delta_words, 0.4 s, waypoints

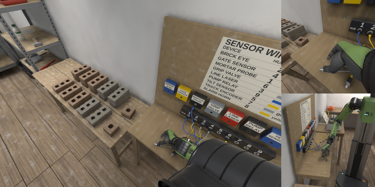R 128 776 355, -52 85 10, 38 12 92, 15, tips 15 26 124, 15 68 125, 7 44 74, -10 40 66. Base. Head -34 46. Camera 1674, 0 72 70, 100 0 0

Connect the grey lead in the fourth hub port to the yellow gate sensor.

R right 14 down 31 near 24 tipaway 4 ccw 11 tipright 2 close 1t500500500i499500500m500500500r500500499 B500500500
